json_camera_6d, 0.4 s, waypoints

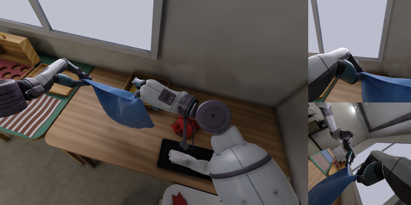R -50 -35 519, -48 -16 86, -72 -49 -50, 0, tips 18 51 153, 30 62 155, 5 63 154. L -273 -89 601, 54 17 82, 11 96 -27, 0, tips 20 -49 154, 31 -64 155, 6 -58 153. Base. Camera 777, 7 -58 -81
{"right": {"position": [-0.050, -0.035, 0.519], "rotation": [-0.502, 0.856, -0.121, -0.717, -0.490, -0.496], "gripper": 0.000, "thumb": [0.018, 0.051, 0.153], "index": [0.030, 0.062, 0.155], "middle": [0.005, 0.063, 0.154]}, "left": {"position": [-0.273, -0.089, 0.601], "rotation": [0.835, -0.239, -0.495, 0.111, 0.955, -0.274], "gripper": 0.000, "thumb": [0.020, -0.049, 0.154], "index": [0.031, -0.064, 0.155], "middle": [0.006, -0.058, 0.153]}, "base": [0.000, 0.000, 0.000]}

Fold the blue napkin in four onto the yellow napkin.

{"right": {"position": [-0.051, -0.019, 0.533], "rotation": [-0.564, 0.787, -0.251, -0.654, -0.611, -0.446], "gripper": 0.000, "thumb": [0.023, 0.068, 0.148], "index": [0.029, 0.051, 0.151], "middle": [0.006, 0.060, 0.152]}, "left": {"position": [-0.276, -0.100, 0.578], "rotation": [0.882, -0.142, -0.450, 0.021, 0.964, -0.264], "gripper": 0.000, "thumb": [0.023, -0.067, 0.148], "index": [0.029, -0.051, 0.151], "middle": [0.006, -0.056, 0.152]}, "base": [0.001, 0.000, 0.000]}
